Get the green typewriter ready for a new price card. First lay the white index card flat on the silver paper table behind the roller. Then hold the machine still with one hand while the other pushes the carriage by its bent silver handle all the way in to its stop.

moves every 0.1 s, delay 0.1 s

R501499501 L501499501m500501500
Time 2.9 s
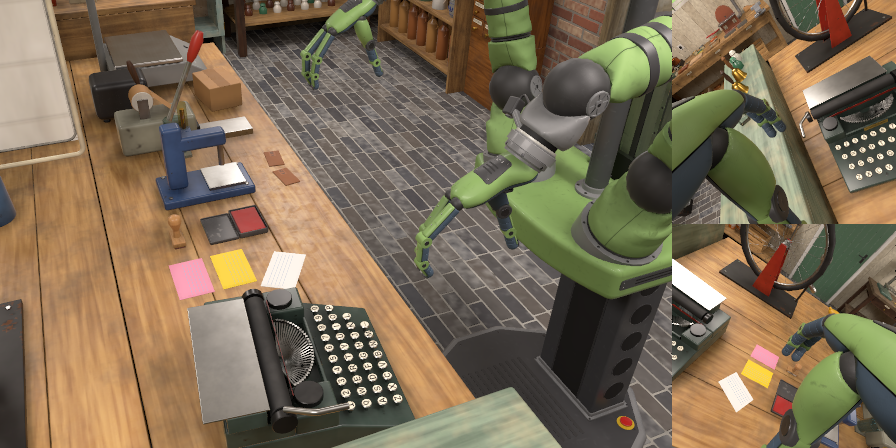C535 R504625561500600500407500462118t515472641i523610644m506610644e583565649 L544636433500600500593500538118t515527641i523390644m506390644e653567483

L497502507500501500500t500495502i500506500m500506500
L490508516500502500500t500489502i500512500m500512500
L480515529500504501500t500489502i500512500m500512500
L472522540500505501500t500492503i500512500m500512500
L465526548500506502500t500490500i500512500m500512500
L463530553500507502500t500492499i500512500m500512500
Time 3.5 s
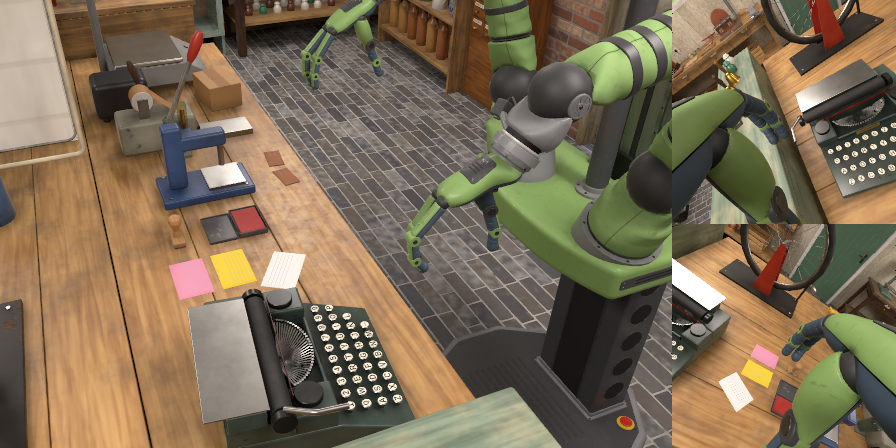C535 R504625561500600500407500462118t515472641i523610644m506610644e583565649 L539640439499600500594501535097t515516644i523404644m506404644e651568483

L461530555500507502500i500512500m500512500
L460531556499507502500t500495500i500512500m500512500
L460531556499507502500t500492499i500512500m500512500
L460531556500507502500t500491500i500505500m500505500
L460531556500508502500t500493501i500504500m500504500
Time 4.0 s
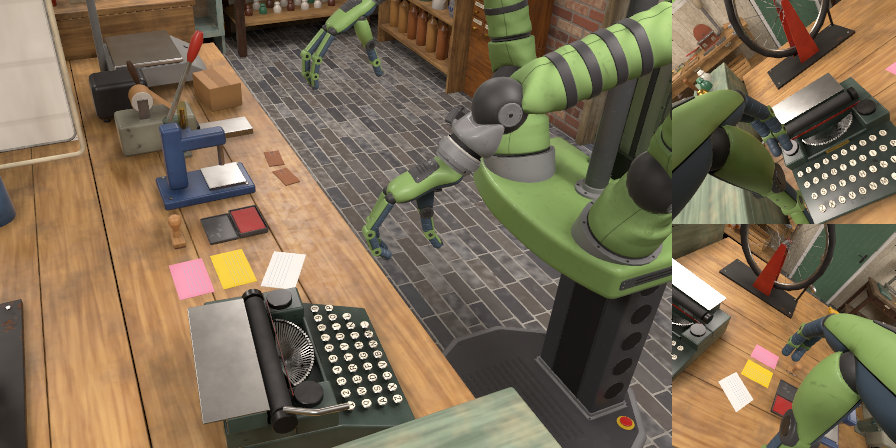C535 R504625561500600500407500462118t515472641i523610644m506610644e583565649 L524652459498600500596502527066t515506645i523424644m506424644e641569481

L460531556500508502500t500491501
L460531556500508502500t500490501
L460531556500507502500t500497500i500503499m500502499
L460531556500507502500t500487502i499510497m500505498
L460532556500507502500t500497500i500499500m500499500
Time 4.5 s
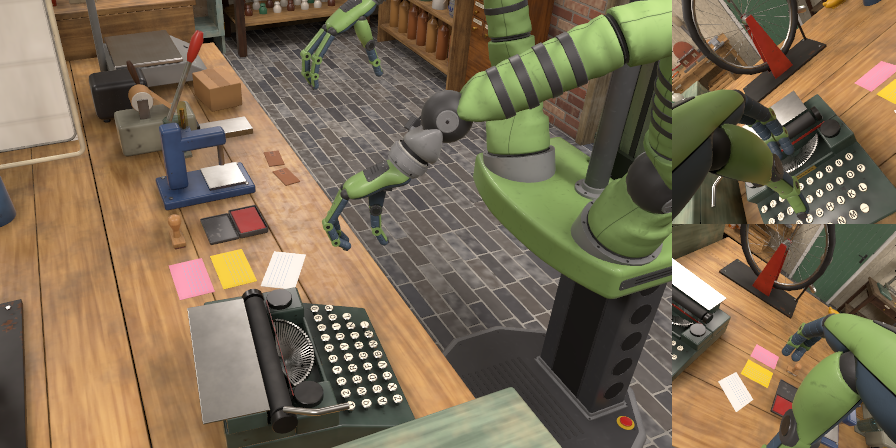C535 R504625561500600500407500462118t515472641i523610644m506610644e583565649 L509664480496600500598504517050t515493646i523429644m506428643e624572483

L460532556500507502500t500492501i500502500m500501500
L461532555500507502500t500503499i501494501m500497501
L461531555500508502500i500497501
L461531555500508502500
L460531556499508502500
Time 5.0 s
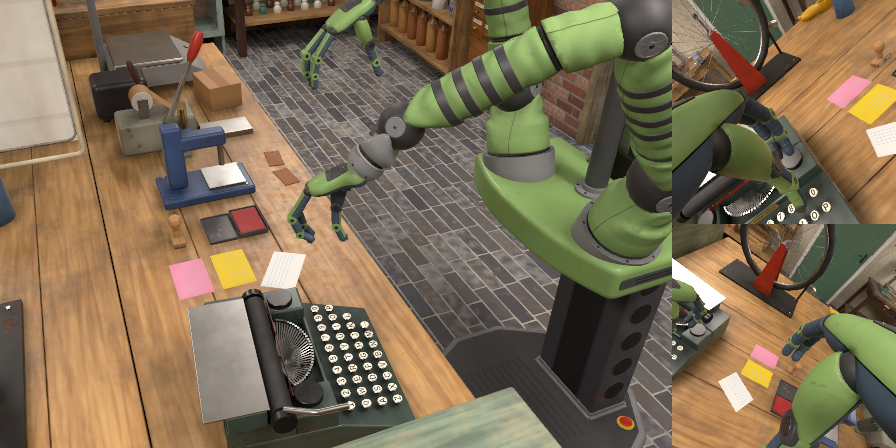C535 R503625561500600500407500462118t515472641i523610644m506610644e583565649 L493676500494600500599506508045t515489646i523429643m506428643e606576491

L460531555499507502500
L460532555499507502500
L460531555500507502500
L461532554500507502500
L461534554500507502500
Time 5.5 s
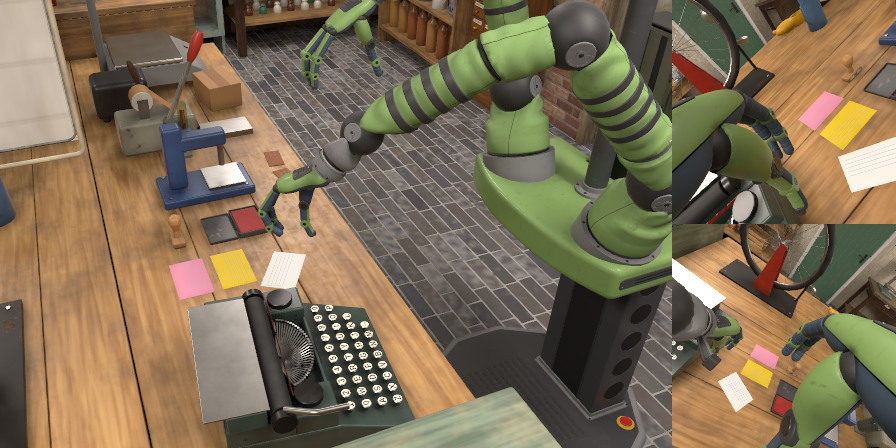C535 R503625561500600500407500462118t515472641i523610644m506610644e583565649 L477688521492600500600508498047t515490646i523428644m506428643e587585503

L463539551500507502500
L466545548500506502500
L471551540500505502500
L477555532500504502500
L484554522
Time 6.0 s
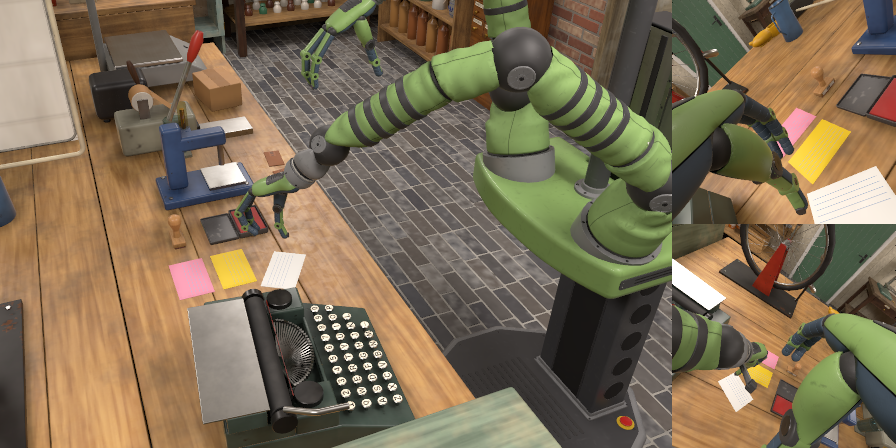C535 R503625561500600500407500462118t515472641i523610644m506610644e583565650 L463703540491600501599509490047t515490646i523428644m506428643e572600514

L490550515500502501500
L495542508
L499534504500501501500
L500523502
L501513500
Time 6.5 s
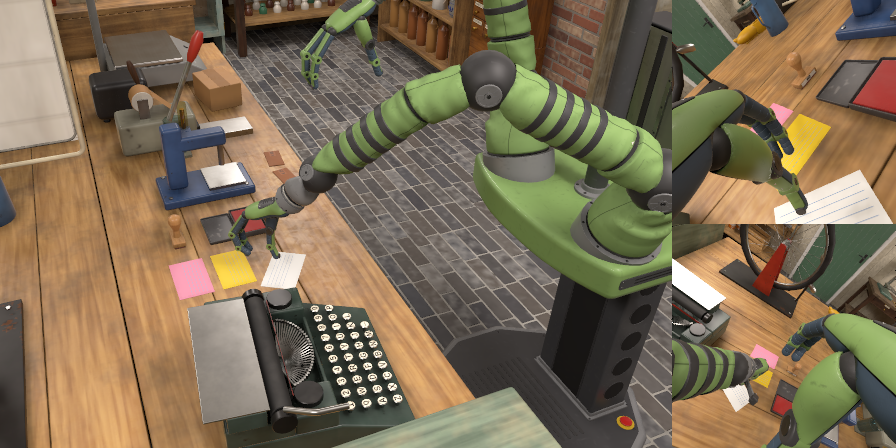C535 R503625561500600500407500462118t515472641i523610644m506610644e583565650 L458722546490600501599510487047t515490646i523428644m506428643e564612524

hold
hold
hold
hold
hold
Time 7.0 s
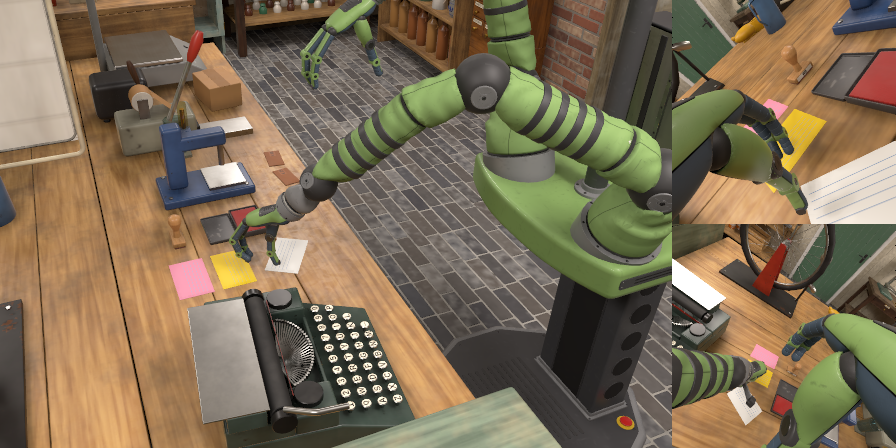C535 R503625561500600500407500462118t515472641i523610644m506610644e583565650 L458725546489599501599511487047t515490646i523428644m506428643e563614526

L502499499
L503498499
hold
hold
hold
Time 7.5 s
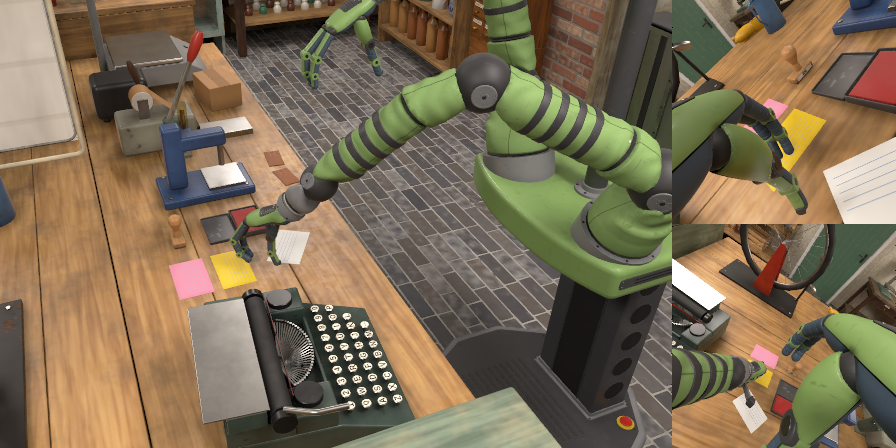C535 R503625561500600500407500462118t515472641i523610644m506610644e583565650 L458725546489599501599511487047t515490646i523428644m506428643e563614526

L501499502
L502499513
L503499528
L505500543501500500500
L506500552
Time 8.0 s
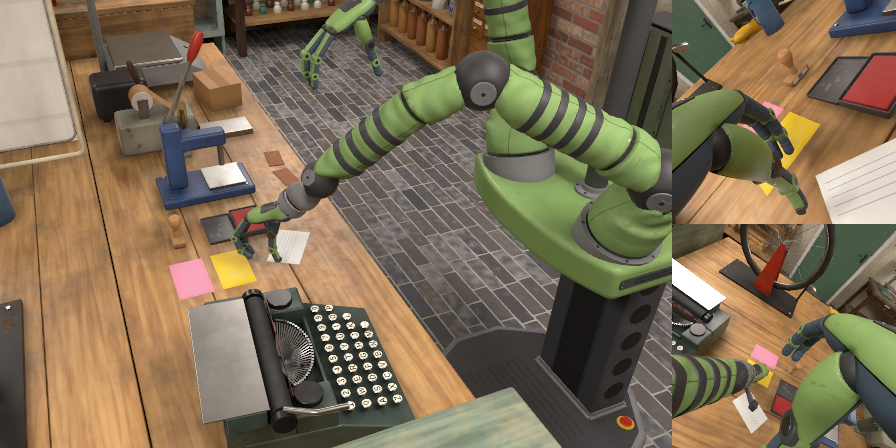C535 R503625561500600500407500462118t515472641i523610644m506610644e583565650 L459725551489599501599511487047t515490646i523428644m506428643e563614528

L506501551
L505500544
L503499529500500500500
hold
hold
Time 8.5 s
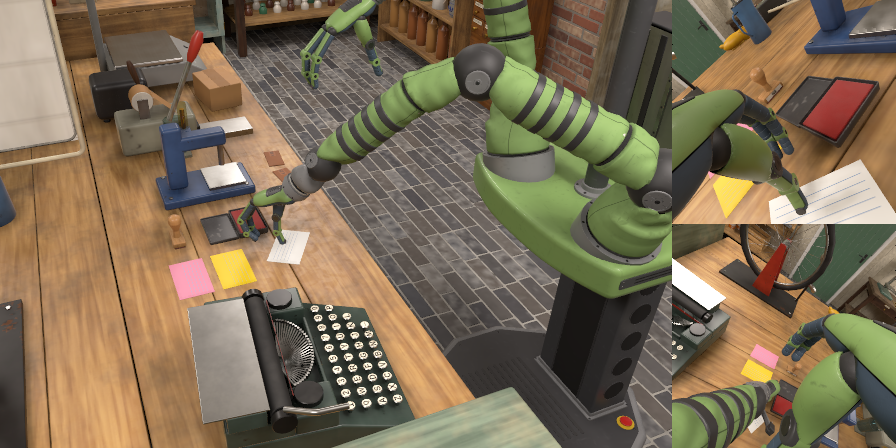C535 R503625561500600500407500462118t515472641i523610644m506610644e583565649 L460726567490599502599510487047t515490646i523428644m506428643e564615542

hold
hold
L502500500
L502508500
L502516500
L501521500
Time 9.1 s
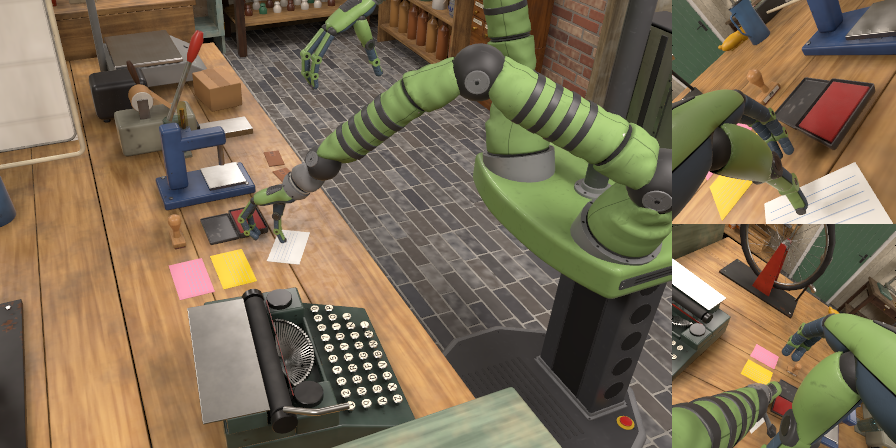C535 R503625561500600500407500462118t515472641i523610644m506610644e583565649 L460726568490599502599510487047t515490646i523428644m506428643e564616543

L501520499
L501515499
L503512499
L508509501
L515507503
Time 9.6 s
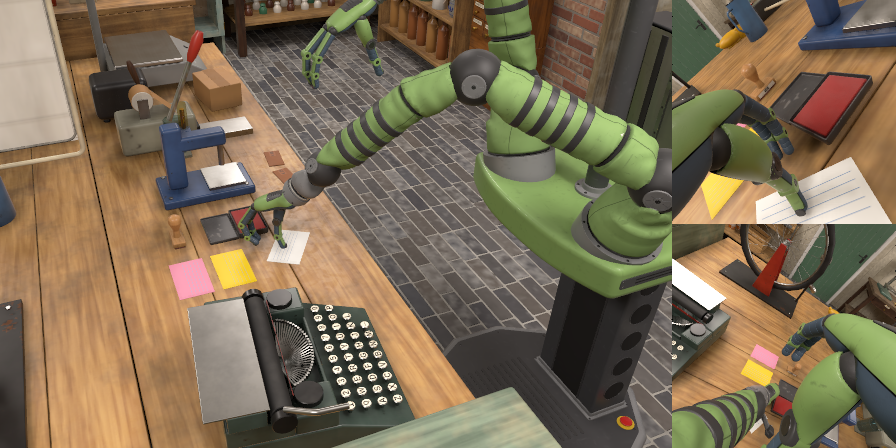C535 R504625561500600500407500462118t515472641i523610644m506610644e583565649 L460730569490599502599510486047t514491646i523428644m506428643e563619544

L525506508
L535505512
L544504516t503505500
L549504518t503506500
L552504519t503508500
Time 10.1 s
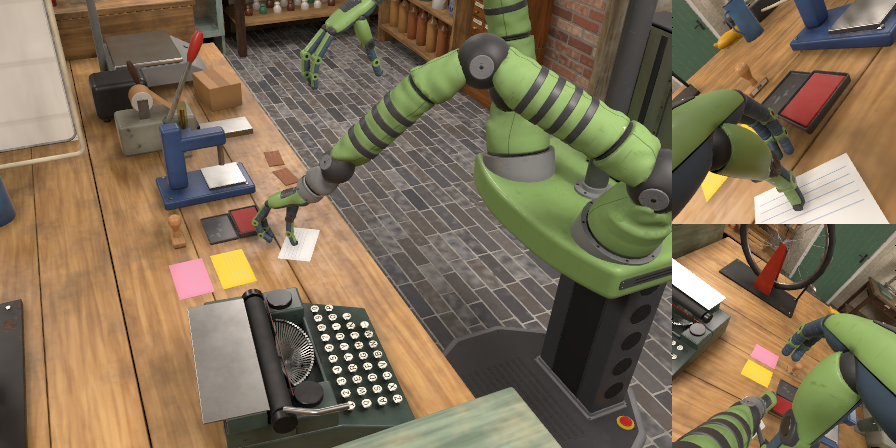C535 R503625561500600500407500462118t515472641i523610644m506610644e583565649 L469730572490599502599510486042t513486647i523428644m506428643e568614552

L552504519t503508499
L552504518t504508499
L550504518t504508499
L545504516t503507499
L540504514
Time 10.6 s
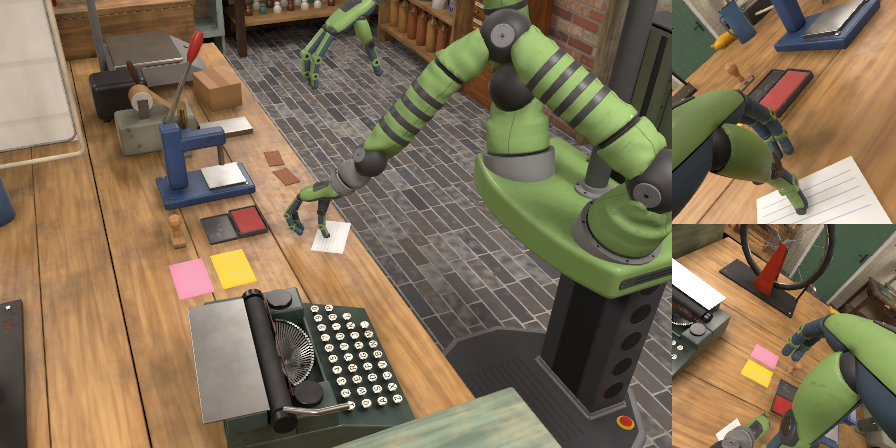C535 R503625561500600500407500462118t515472641i523610644m506610644e583565649 L487730580490599502599510486048t516491646i523428644m506428643e581608570

L532503511
L526504508
L518503505t501504499
hold
Lt500502499
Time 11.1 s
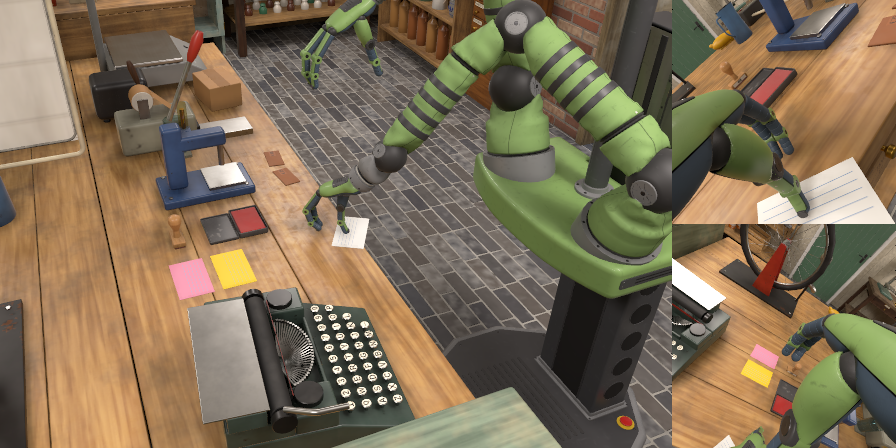C535 R503625561500600500407500462118t515472641i523610644m506610644e583565649 L497730584490599502599510486049t516492646i523428644m506428643e590606579

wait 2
Lt500503499
hold
L502496499
L501491499
L501490499e501492493
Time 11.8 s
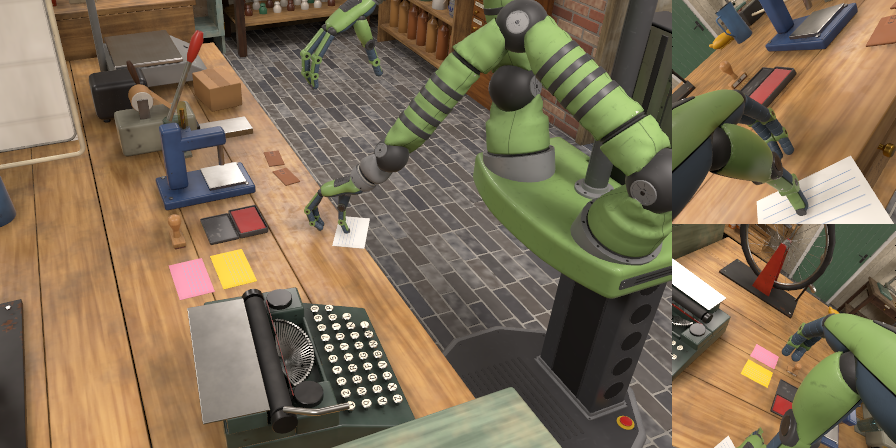C535 R503625561500600500407500462118t515472641i523610644m506610644e583565649 L497730584490600502599510487048t515491646i523428644m506428643e591606579

Lt500502500e498491489
Lt499500500e495491485
Lt499499500e492492483
Le491493483
L501498500e492493483
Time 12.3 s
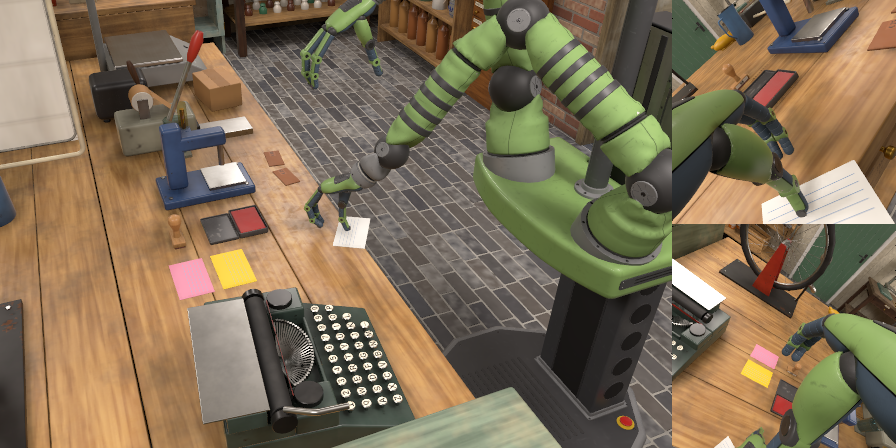C535 R503625561500600500407500462118t515472641i523610644m506610644e583565649 L497728583490599502599510487048t515491646i523428644m506428643e590603575

Le492494483
Le492494483
Le491495483
Le491495482
L502499499500500502500t500497500i500504500m500503500e492495484
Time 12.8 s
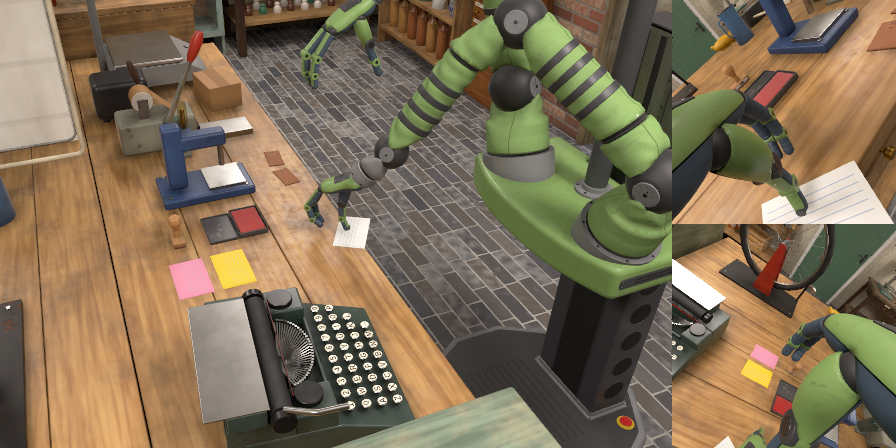C535 R503625561500600500407500462118t515472641i523610644m506610644e583565649 L497727584490599502599510487048t515491646i523428644m506428643e587601569

L507498499501500508500t500491501i500509500m500508501e498495490
L512496499502500516500t500490501i500505500m500510501e504495499
L517495499503500522500t500495500i500506500m500505500e508498508
L520494499503500525500t500497500m500503500e509502515
L521495499503500526500t500498500i500503499m500502499
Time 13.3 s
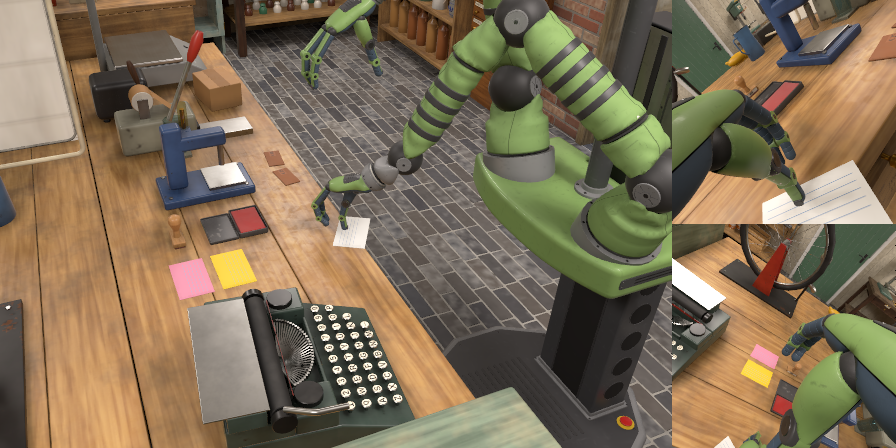C535 R503625561500600500407500462118t515472641i523610644m506610644e583565649 L499726584475597504596525487030t515482647i523437644m506437644e587599566

L521496499503500526500t500490501i499507498m500505499
L521496499504500527500t500498500i500502499m500501499
L522497499504500527500t500494500i500504499m500502499
L524498499504500527500t500504499i501496501m500498500
L526499500503500527500
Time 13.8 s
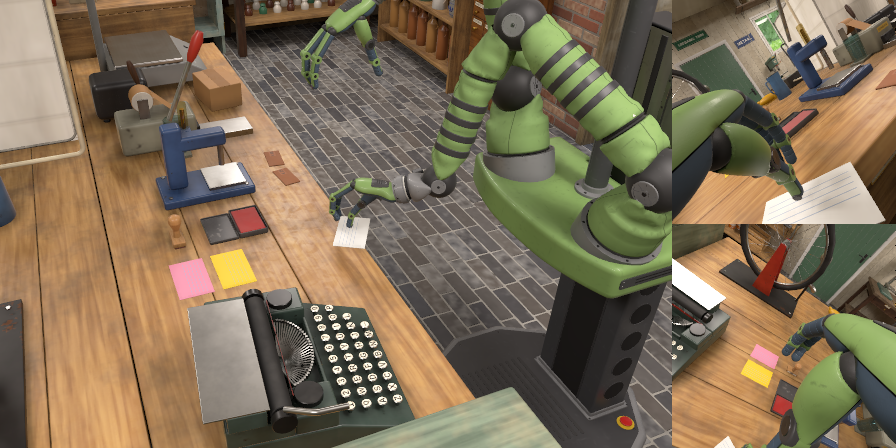C535 R503625561500600500407500462118t515472641i523610644m506610644e583565649 L505724584444582508582557489019t515475647i523442642m506440643e589604575

L530501500503500527500m500498501
L534504501503500527500
L537507501504500527500
L538512501504500526500
L532521500504500525500e489573522
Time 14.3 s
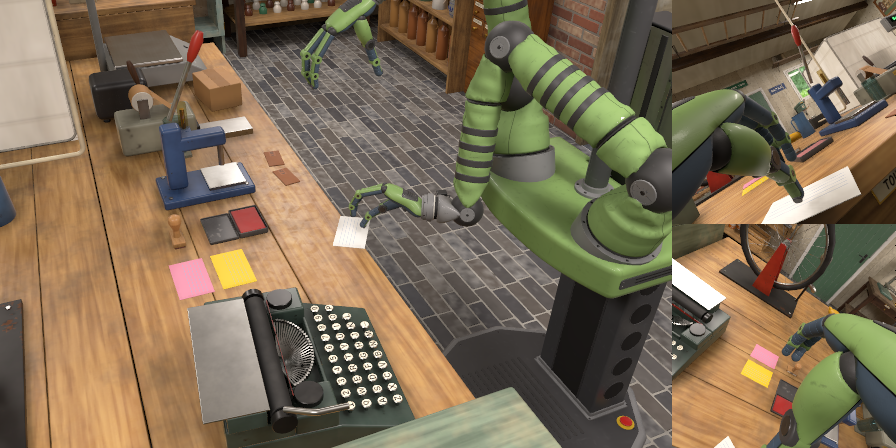C535 R503625561500600500407500462118t515472641i523610644m506610644e583565649 L515724584419558510558581492026t515479647i523438644m506438644e589620588

L523530500503500524500e480577510
L509534500503500521500e479576503
L498532501502500517500e490567506
L489522502e503547511
L485512502e511528514
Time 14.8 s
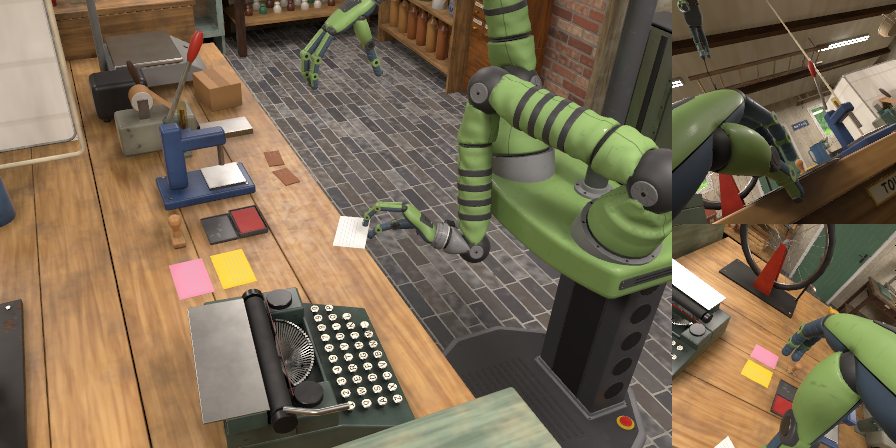C535 R503625561500600500407500462118t515472641i523610644m506610644e583565649 L520733585407533512533594495026t515479647i523438644m506438644e584646593

L488504502e511513511
Le509506508
L498500500
hold
hold
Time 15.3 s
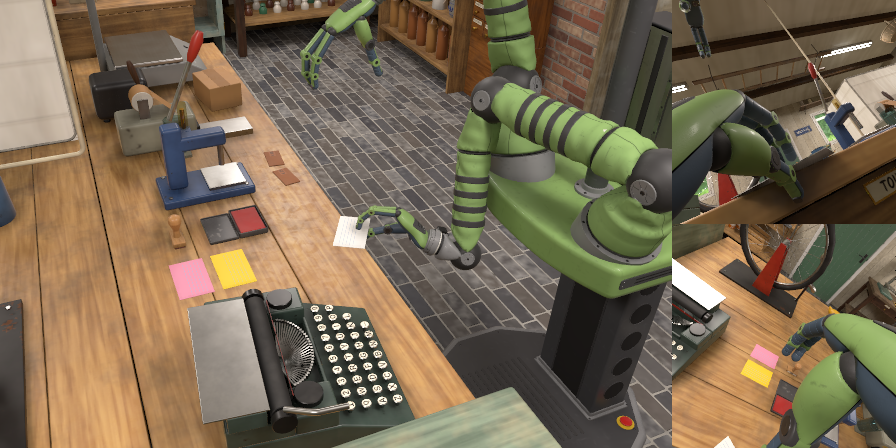C535 R503625561500600500407500462118t515472641i523610644m506610644e583565649 L516735585406531512530595496026t515479647i523438644m506438644e587654597

hold
Lt500497500i500503500m500503500
Lt500495500i500504500m500505500
Lt500495500i500505500m500505500
Lt500495500i500505500m500505500
Lt500495500i500505500m500505500
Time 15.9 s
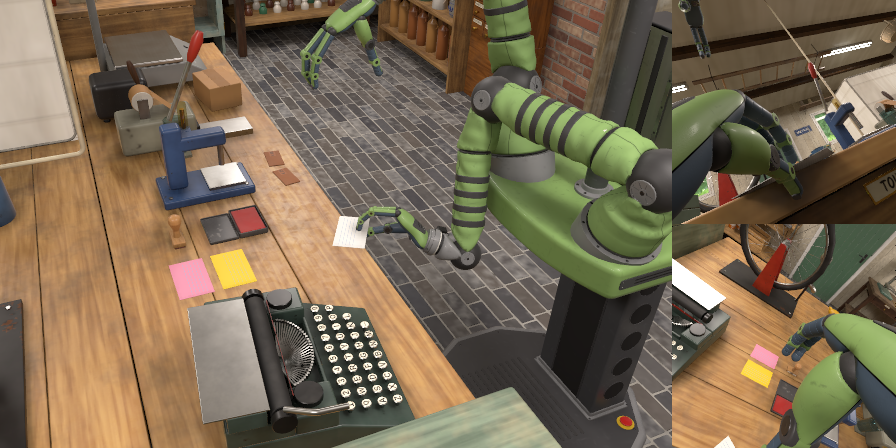C535 R503625561500600500407500462118t515472641i523610644m506610644e583565649 L516735585406531512530595496017t515475647i523442644m506443644e587654597

Li500505500m500505500
Lt500501500i500505500m500501500
Lt500498500i499501499m500501499
Lt500493500i499502498m500502498
Lt501489500i499504498
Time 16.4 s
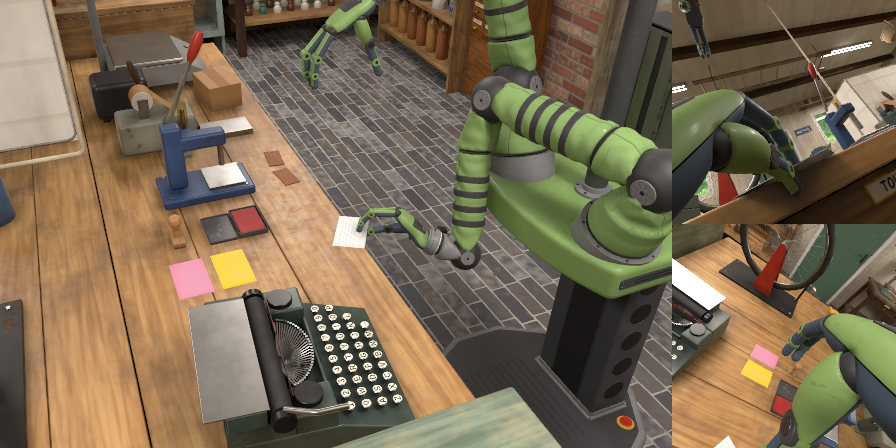C535 R503625561500600500407500462118t515472641i523610644m506610644e583565649 L516735585406531512530595496011t515473647i524447644m506447644e587654597

Li499505498m500503499
Li499506498m500504498
Lt500494499m500505498
hold
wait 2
R500503496499498501500t500503501i500497500m500497500 L501491499
